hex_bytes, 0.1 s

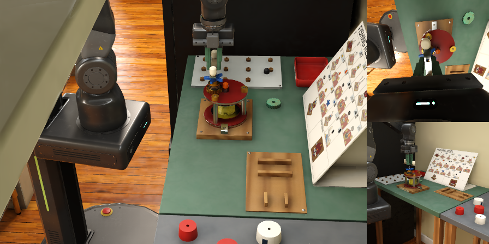R 50 855 1470, 0 100 0, 100 0 -9, 17. Base. Camera 1041, -2 58 81, 100 4 0

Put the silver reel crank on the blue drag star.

80280482B800800800FEF800800800
